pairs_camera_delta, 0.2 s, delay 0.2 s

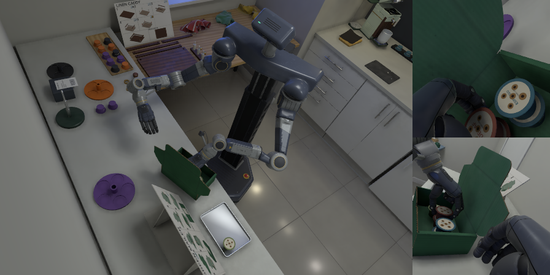R -264 -44 1473, 19 76 62, 32 54 -77, 24, tips 15 27 124, 21 67 125, 5 66 125, -13 67 122, -28 69 109. L -94 173 1465, -28 63 72, 80 -26 54, 39, tips 15 -18 124, 24 -72 125, 7 -72 125, -10 -43 55, -22 -42 51. Base. Camera 1334, 16 -59 -79

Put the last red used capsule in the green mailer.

R: position x=+0 y=+0 z=+0 grip=-1 thumb thumb_x=+0 thumb_y=+0 thumb_z=+0 index index_x=+0 index_y=-1 index_z=+0 little little_x=+0 little_y=+0 little_z=+0 | L: position x=+0 y=+2 z=+2 rotation rx=+0.0 ry=-0.1 rz=+0.0 grip=-15 thumb thumb_x=-1 thumb_y=-10 thumb_z=-1 index index_x=-1 index_y=+3 index_z=+0 middle middle_x=-1 middle_y=+7 middle_z=-2 ring ring_x=+0 ring_y=+0 ring_z=+0 little little_x=+0 little_y=+0 little_z=+0 | base forward=+0 left=+0 turn_left=+0.0
